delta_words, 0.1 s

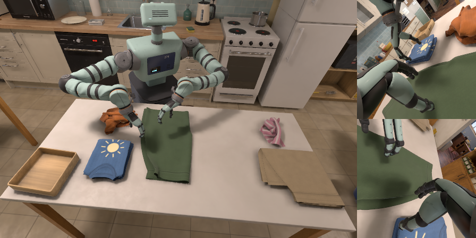R -192 680 615, -14 99 9, 76 17 -63, 64, tips 13 1 105, 17 78 106, 4 77 105. L -53 684 705, -13 99 -11, 70 17 69, 64, tips 13 -1 105, 18 -78 105, 4 -78 105. Base. Camera 1610, 2 70 72, 100 -2 0

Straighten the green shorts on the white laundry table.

R right 3 down 1 away 11 tipnear 1 cw 7 open 1t500500500i500500500m500500500 L right 21 down 1 near 3 tipaway 1 ccw 6 tipright 1 close 1t500500500i500500500m500501500
